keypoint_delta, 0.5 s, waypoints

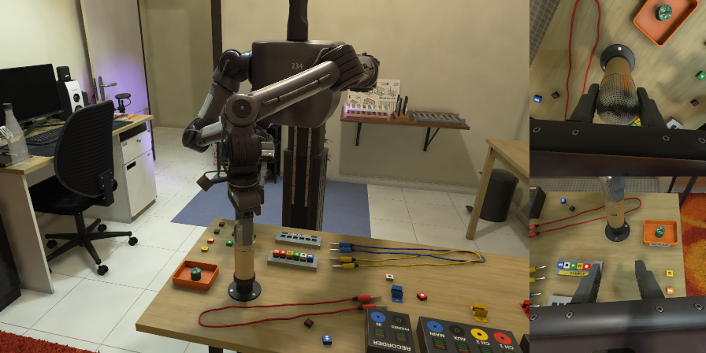R -29 400 928, -5 71 -70, -100 0 8, 44. L -42 444 729, 1 100 0, -33 0 94, 48. Base. Camera 607, 1 38 93, 100 -1 0

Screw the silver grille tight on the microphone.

R500501501500499500500499500 L501501500564499476436500523 B500500500
